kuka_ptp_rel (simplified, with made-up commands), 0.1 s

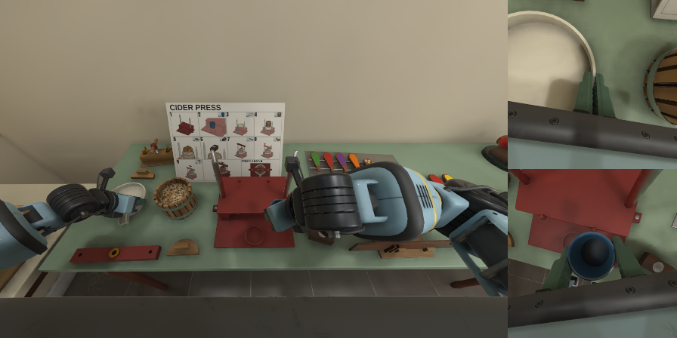R joints 88 31 -73 138 -129 100 69, 383 -65 158, 41 19 -89, 44 -90 1, 53. L joints 48 73 -47 111 -128 47 30, 495 403 22, 53 -11 -84, -19 -98 1, 3. Torso joints 440. Base. Head 0 48. Camera 174 0 550, 67 0 -74, 0 -100 0

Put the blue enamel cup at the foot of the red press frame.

R: PTP_REL {A1 -1.61, A2 -2.77, A3 -2.82, A4 -2.31, A5 -4.03, A6 -0.23, A7 1.37}
R: GRIP(42.8)
L: PTP_REL {A1 -0.03, A2 -0.06, A3 -0.04, A4 -0.05, A5 -0.10, A6 0.03, A7 0.04}
L: GRIP(0.0)
